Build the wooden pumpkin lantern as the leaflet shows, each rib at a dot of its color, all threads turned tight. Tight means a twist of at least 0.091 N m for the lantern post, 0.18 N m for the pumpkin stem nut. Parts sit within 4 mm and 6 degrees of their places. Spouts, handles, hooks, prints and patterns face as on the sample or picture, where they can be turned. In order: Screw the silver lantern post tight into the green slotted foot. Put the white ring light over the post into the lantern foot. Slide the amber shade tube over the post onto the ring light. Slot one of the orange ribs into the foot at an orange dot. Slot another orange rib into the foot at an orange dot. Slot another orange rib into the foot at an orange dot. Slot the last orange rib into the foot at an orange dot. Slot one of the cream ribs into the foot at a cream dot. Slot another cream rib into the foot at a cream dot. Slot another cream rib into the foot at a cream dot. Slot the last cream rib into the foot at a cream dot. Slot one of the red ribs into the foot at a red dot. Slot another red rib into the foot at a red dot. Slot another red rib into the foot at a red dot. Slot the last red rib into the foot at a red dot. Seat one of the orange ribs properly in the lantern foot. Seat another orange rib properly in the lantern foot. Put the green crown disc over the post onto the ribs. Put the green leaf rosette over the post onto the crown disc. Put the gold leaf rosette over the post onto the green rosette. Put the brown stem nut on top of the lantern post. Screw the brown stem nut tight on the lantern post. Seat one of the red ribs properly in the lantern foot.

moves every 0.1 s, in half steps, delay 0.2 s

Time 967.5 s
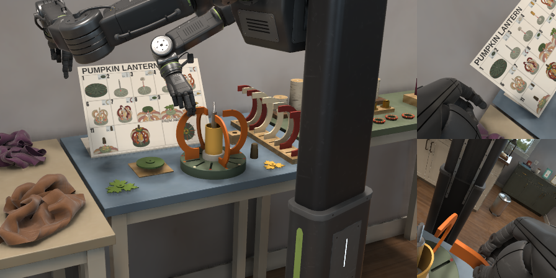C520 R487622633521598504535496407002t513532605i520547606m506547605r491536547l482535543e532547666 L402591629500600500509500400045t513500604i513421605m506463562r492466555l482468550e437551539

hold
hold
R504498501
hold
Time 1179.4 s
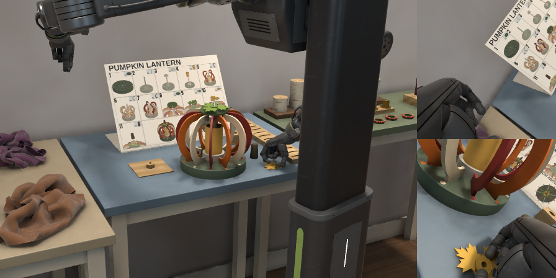C520 R552668644490599486418500558008t515524590i515553591m505537560r492534553l482533548e625574662 L403592630500600501509501400019t514483591i514439592m505464562r492467556l482467550e432536539

R501464498m500500497r500500498l500501498
R502464501
R502474501500498500500m500500498r500501498l500501498
R502484499
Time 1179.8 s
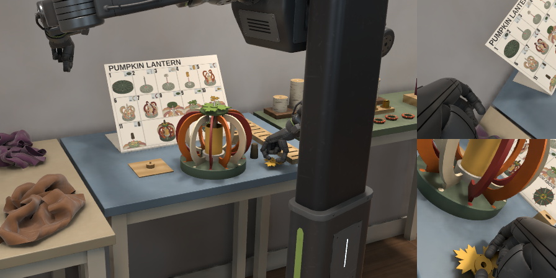C520 R552664643490599486418500558008t515524591i515552591m505537557r492533551l482533546e626572663 L403592630500600501509501400019t514483591i514439592m505464562r492467556l482467550e432536539

hold
hold
Rm500501499r500501499
hold
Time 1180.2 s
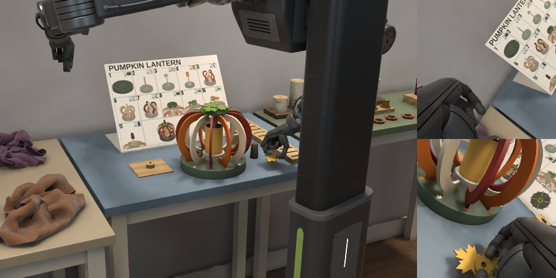C520 R552661643490599486418500557008t515524591i515552591m505537555r492534549l482534544e627570664 L403592630500600501509501400019t514483591i514439592m505464562r492467556l482467550e433536539

hold
R500474500500492500500e501482519
R500444500498482501500e508460531
R500408500498470501500e516434546
R500382500498462501500
